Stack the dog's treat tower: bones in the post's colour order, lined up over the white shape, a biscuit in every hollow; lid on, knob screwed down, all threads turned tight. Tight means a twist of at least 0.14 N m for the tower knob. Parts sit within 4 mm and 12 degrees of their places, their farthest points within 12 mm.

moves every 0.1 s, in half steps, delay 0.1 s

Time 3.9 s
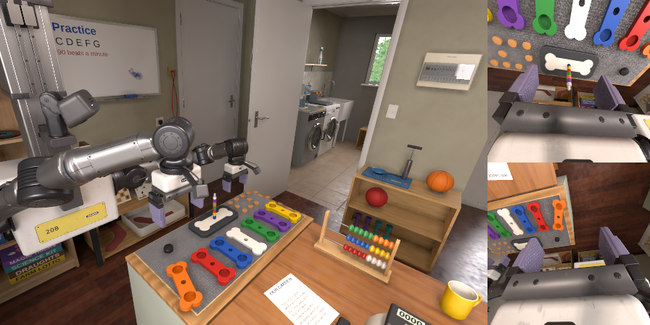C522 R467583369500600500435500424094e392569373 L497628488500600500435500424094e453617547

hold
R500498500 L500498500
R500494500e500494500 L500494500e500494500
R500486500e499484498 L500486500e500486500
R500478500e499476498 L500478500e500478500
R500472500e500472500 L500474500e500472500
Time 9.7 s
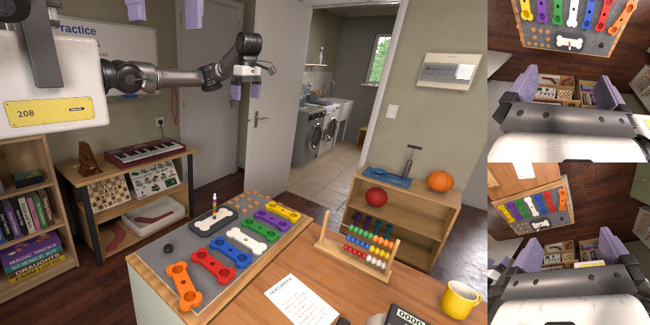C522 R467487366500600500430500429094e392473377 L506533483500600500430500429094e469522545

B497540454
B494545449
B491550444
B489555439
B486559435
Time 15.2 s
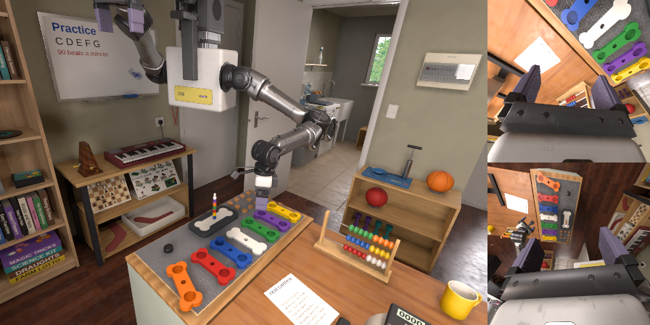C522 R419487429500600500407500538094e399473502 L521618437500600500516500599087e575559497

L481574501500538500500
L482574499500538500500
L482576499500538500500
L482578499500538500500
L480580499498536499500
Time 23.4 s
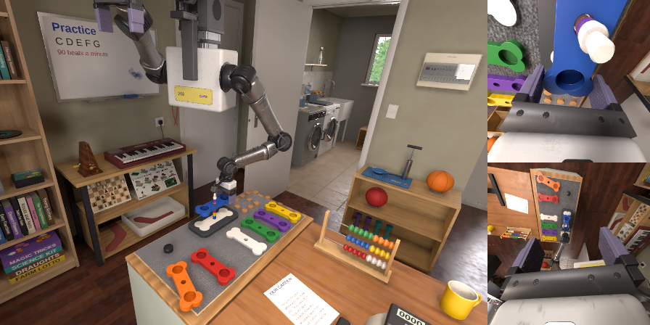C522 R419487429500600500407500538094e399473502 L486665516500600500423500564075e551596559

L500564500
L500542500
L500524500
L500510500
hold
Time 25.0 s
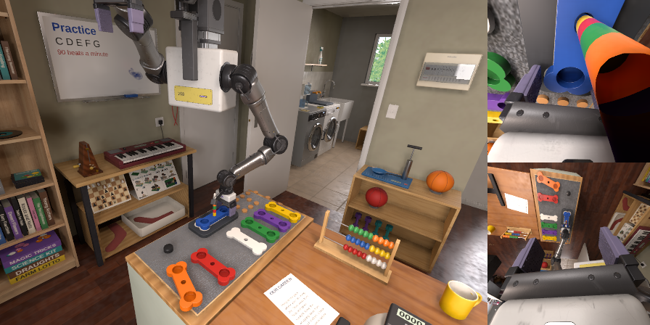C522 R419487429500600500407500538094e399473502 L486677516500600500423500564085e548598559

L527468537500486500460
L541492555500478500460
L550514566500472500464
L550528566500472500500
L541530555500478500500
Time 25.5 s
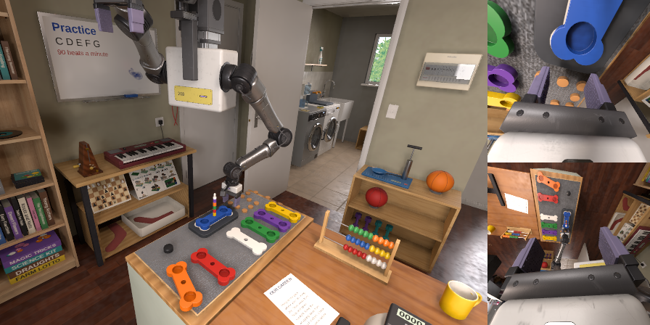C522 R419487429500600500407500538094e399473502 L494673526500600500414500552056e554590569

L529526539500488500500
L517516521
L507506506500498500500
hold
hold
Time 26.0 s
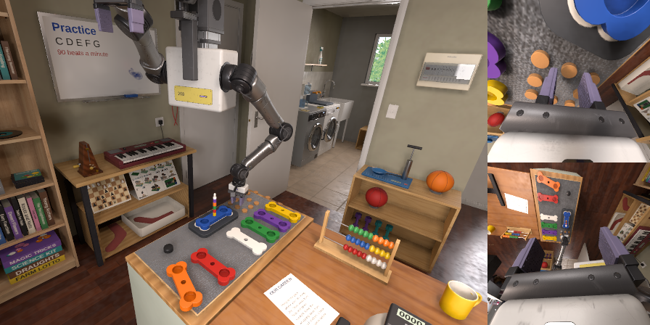C522 R419487429500600500407500538094e399473502 L501678535500600500409500542038e555586576

hold
L500500500
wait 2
L500518500
L500532500
L498532501
L500522500
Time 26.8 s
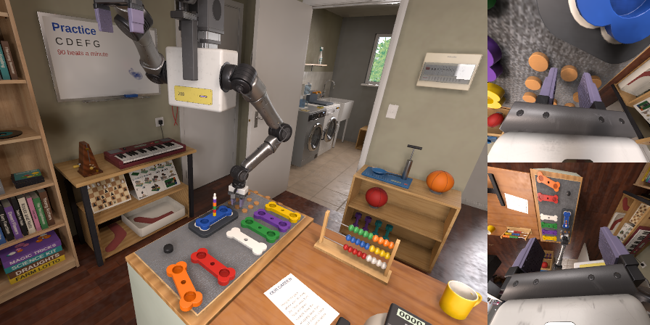C522 R419487429500600500407500538094e399473502 L501682535500600500409500542038e554587575

L500512500
L500504500
hold
L500500500500500500490
hold
hold
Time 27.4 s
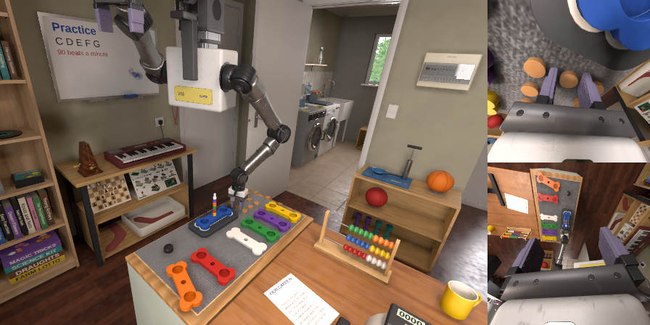C522 R419487429500600500407500538094e399473502 L501685535500600500409500542038e552589575

hold
L500496500
L498482499
L497468495
L486454482500494500500
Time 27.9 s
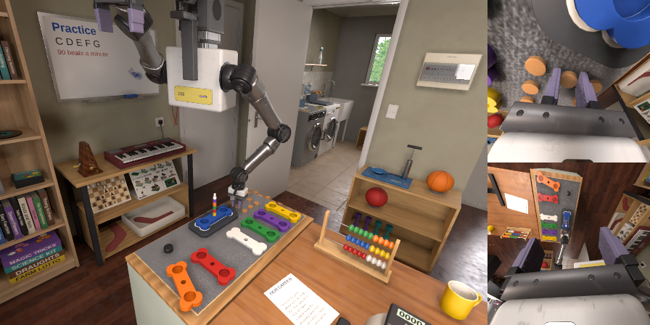C522 R419487429500600500407500538094e399473502 L501681535500600500409500542028e553588575

L474446466500488500500
L457450447500480500500
L448460434500476500500
L445474429500476500500
L451488437500478500500
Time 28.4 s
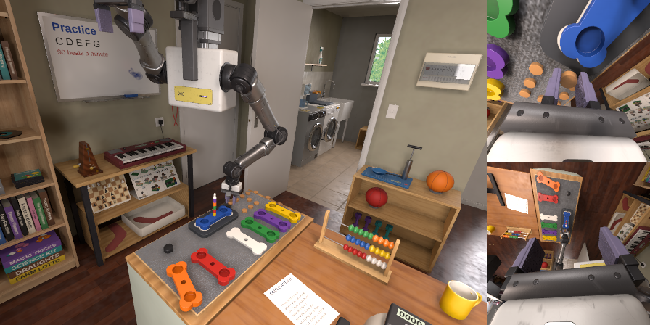C522 R419487429500600500407500538094e399473502 L490670521500600500403500526028e545594573

L463510453500484500500
L476528468500490500500
L490534485
L495528495
L502516501
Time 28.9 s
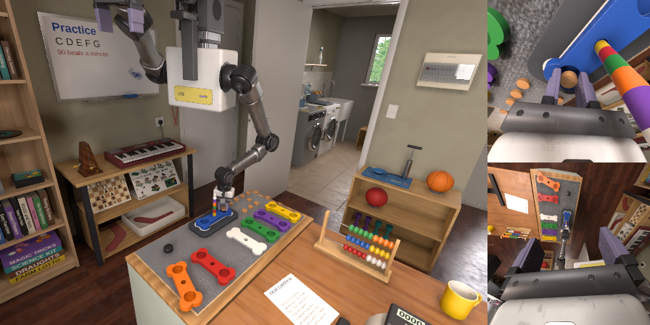C522 R419487429500600500407500538094e399473502 L484675514500600500402500517028e537600569

hold
hold
hold
L500500500500500500509
hold
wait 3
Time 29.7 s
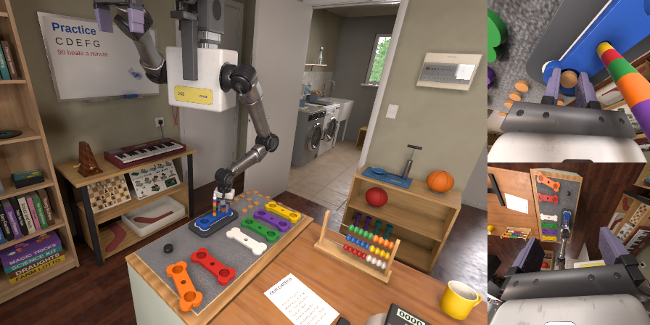C522 R419487429500600500407500538094e399473502 L484676514500600500402500517032e537601569

hold
hold
hold
L506490510
L512480524
L518482548
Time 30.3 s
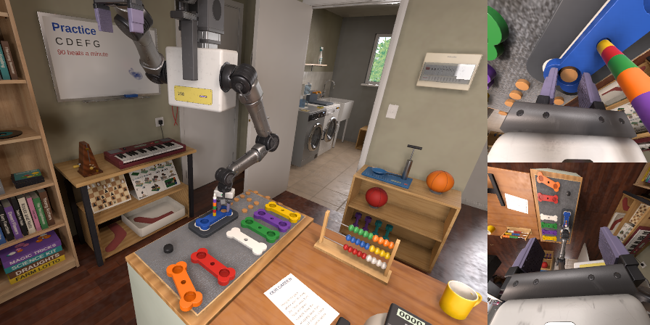C522 R419487429500600500407500538094e399473502 L485674516500600500402500517037e538599571

L519490567
L516500585
L516508592
L512514584
L512518570
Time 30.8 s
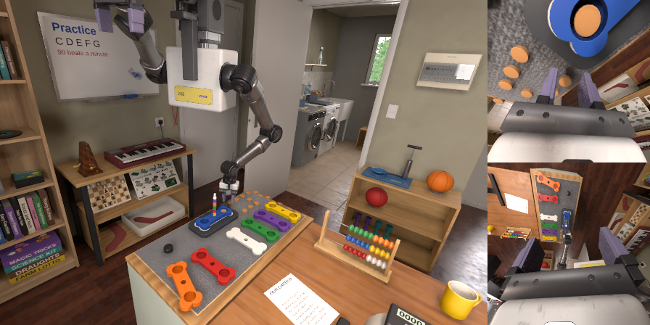C522 R419487429500600500407500538094e399473502 L490674535500600500402500517037e543591582

L508520548
L505520528
L501514511
hold
hold
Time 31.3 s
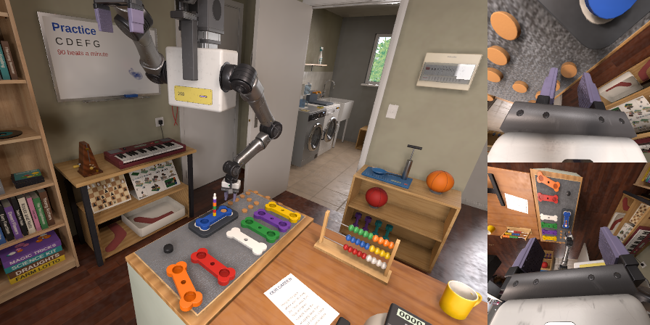C522 R419487429500600500407500538094e399473502 L491678544500600500402500517037e543587588

hold
hold
L501516498
L501532498
L498532499
L499522502
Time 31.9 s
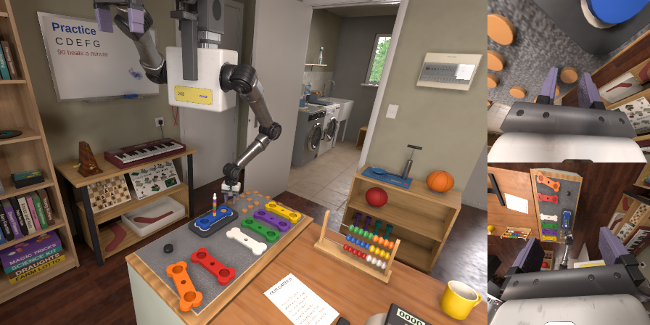C522 R419487429500600500407500538094e399473502 L491683543500600500402500517037e542588587

L500512500
hold
hold
L500500500500498500491
hold
hold
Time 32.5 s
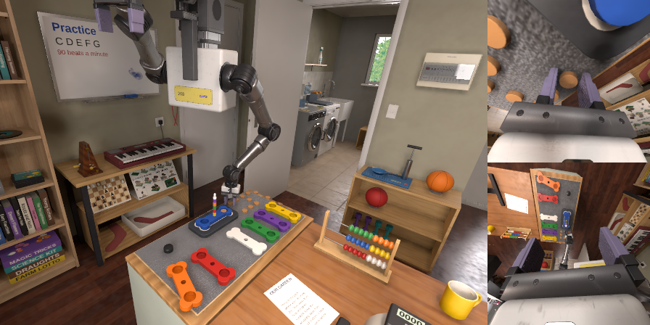C522 R419487429500600500407500538094e399473502 L491685543500600500401500517037e540590587

hold
hold
hold
L500496500
L496484499
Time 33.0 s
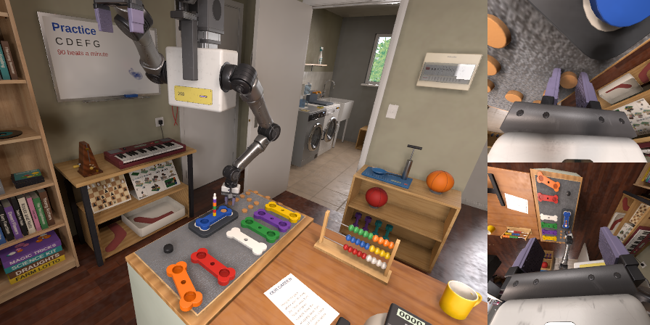C522 R419487429500600500407500538094e399473502 L491685543500600500401500517028e540590587

L490468493
L470458479
L451454466e482516491
L432452454
L423450450
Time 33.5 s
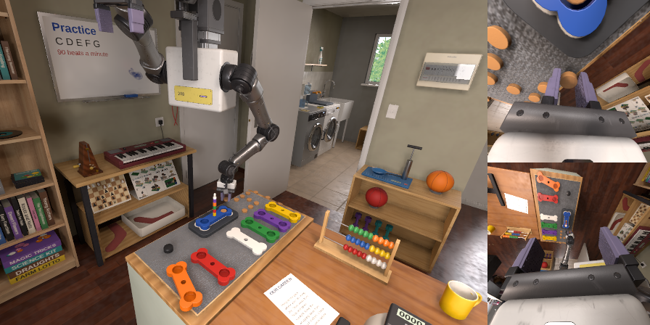C522 R419487429500600500407500538094e399473502 L484675539500600500401500517028e539590587

L417452446
L418452444
L421452439
L426452438
L436452430
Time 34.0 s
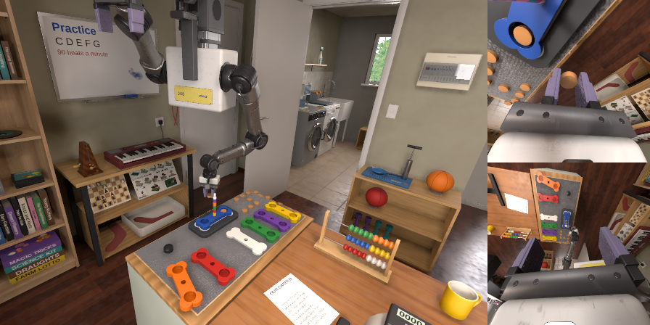C522 R419487429500600500407500538094e399473502 L463663524500600500401500517028e523601580

L450452424
L474458422
L496464426
L519474431
L534486430
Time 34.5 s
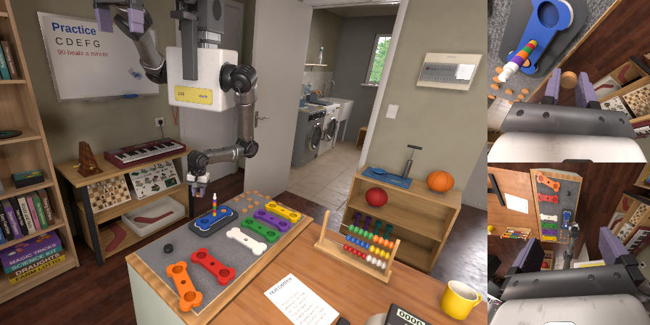C522 R419487429500600500407500538094e399473502 L454651505500600500401500517028e510609566

L538510438
L535534448
L528562460
L521584470
L511588484
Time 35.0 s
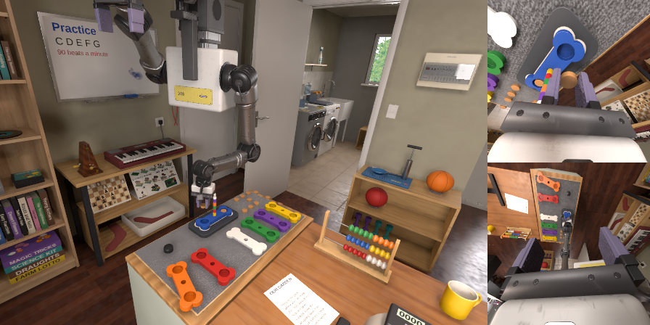C522 R419487429500600500407500538094e399473502 L462660491500600500401500517028e512611556

L504580493
L502558499
L501538498
L500518500
hold
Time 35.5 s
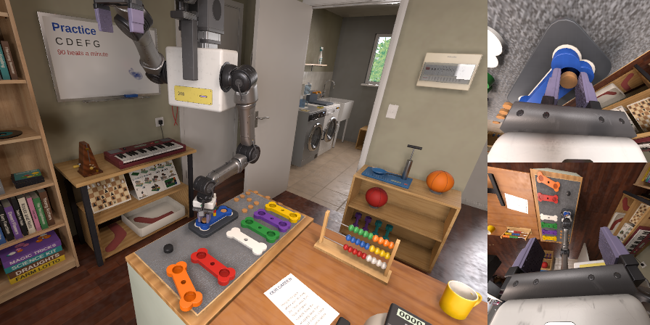C522 R419487429500600500407500538094e399473502 L464676489500600500401500517028e512612553

hold
hold
L500500500500502500509
hold
hold
hold
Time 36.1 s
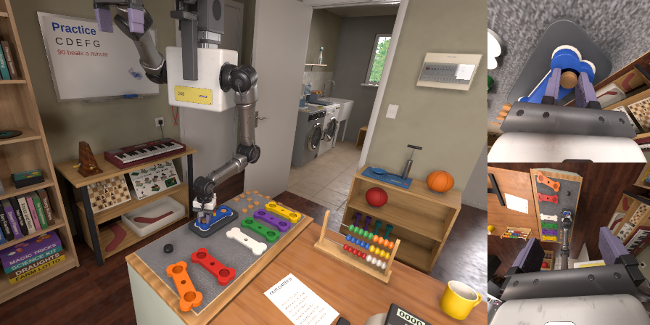C522 R419487429500600500407500538094e399473502 L463676489500600500402500518031e512612552

hold
hold
hold
hold
L500492500502500499463
L501486502507500498500
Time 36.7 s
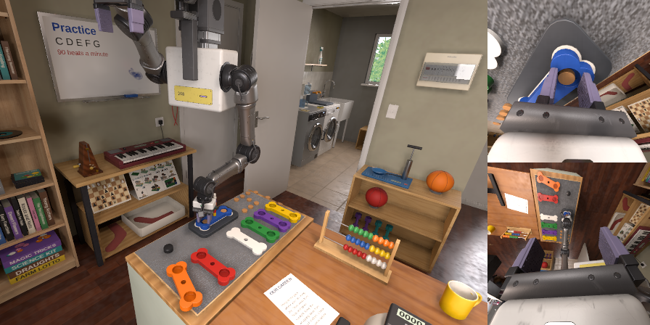C522 R419487429500600500407500538094e399473502 L463676489500600500402500517037e512612552

L500486506515500498500
L504492509524498496500
L505496512528498495500
L506498514528500495500
L504500516524502496500
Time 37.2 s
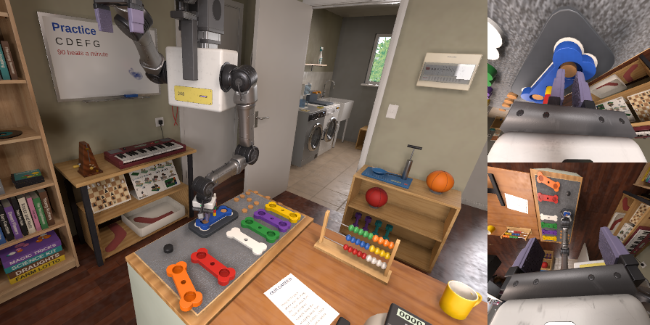C522 R419487429500600500407500538094e399473502 L464674491503599516401500517012e510612549

L503502513519500497500
L502508507
L501512502
L501512502
L500508500
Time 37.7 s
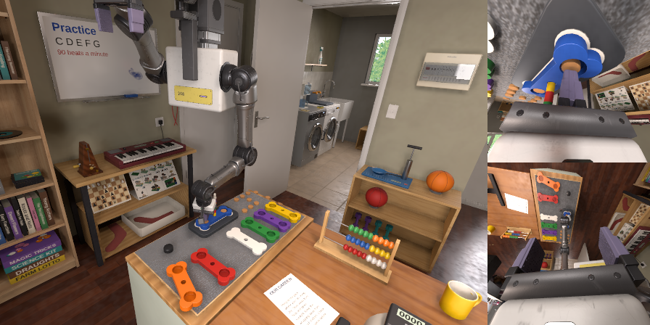C522 R419487429500600500407500538094e399473502 L465675494505596529401500517000e508613546

hold
hold
L497502497
L495502496
L493500496
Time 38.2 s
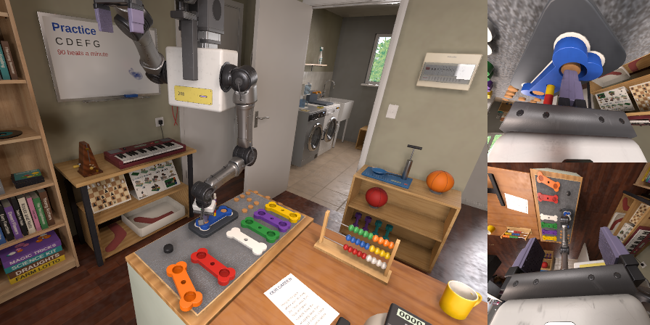C522 R419487429500600500407500538094e399473502 L465676493505596529401500517000e507613546

L495500496
hold
hold
L500494500
L500488500500500500537
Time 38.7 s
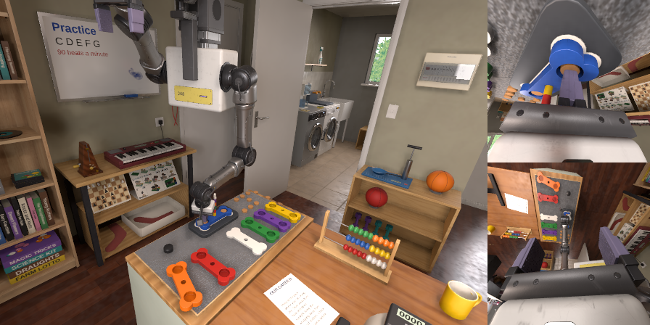C522 R419487429500600500407500538094e399473502 L464676493505596528401500517000e506613545

L499488496494500500500
L500494492485500502500
L499496489476500504500
L499498489472500505500
L499500489474500505500
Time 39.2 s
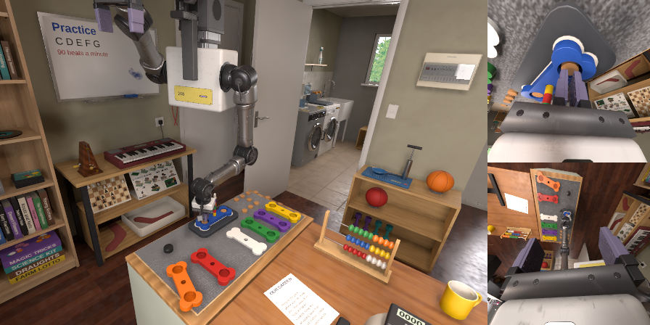C522 R419487429500600500407500538094e399473502 L464674491503599514401500517017e509612549

L500502492476500504500
L500504494483500502500
L499508498489500501500
hold
L501502498498500501500
